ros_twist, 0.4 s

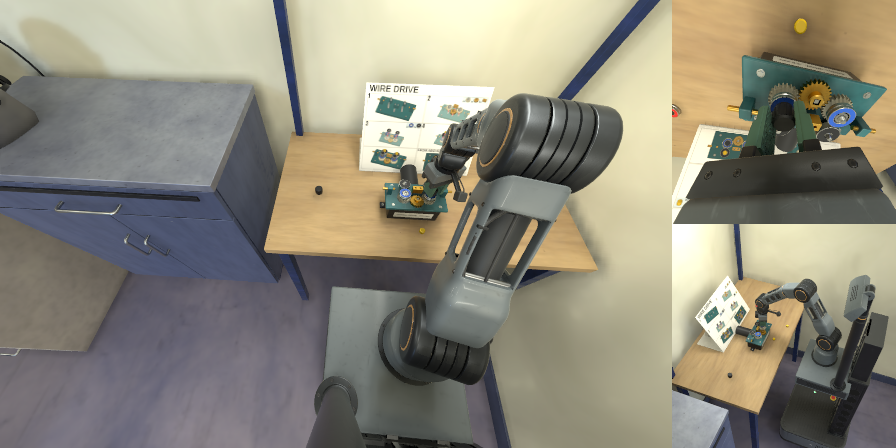R 498 -94 129, 0 0 -100, -40 92 0, 26. Base. Head 5 60. Camera 7 172 716, 50 4 -86, 8 -100 0

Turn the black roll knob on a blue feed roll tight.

twist: {linear: {x: 0.000, y: 0.000, z: 0.000}, angular: {x: 0.01, y: -0.01, z: -0.93}}
gripper: {position: 0.041}
cmd_vel: {linear: {x: 0.000, y: 0.000}, angular: {z: 0.000}}
head: {pan: 0.00, tilt: 0.00}
